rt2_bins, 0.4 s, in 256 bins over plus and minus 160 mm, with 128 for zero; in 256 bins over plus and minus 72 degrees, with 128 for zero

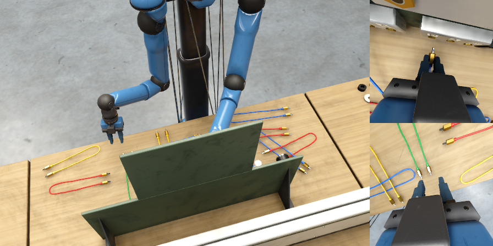R 295 -491 133, 26 -5 -96, -18 -98 0, 37. L 601 -78 69, 36 0 -93, 0 -100 0, 15. Base. Camera 1215 -311 1473, -56 10 -82, 24 97 -6

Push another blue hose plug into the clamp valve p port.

0 128 128 128 128 128 128 153 133 131 128 128 128 128 255 128 128 128
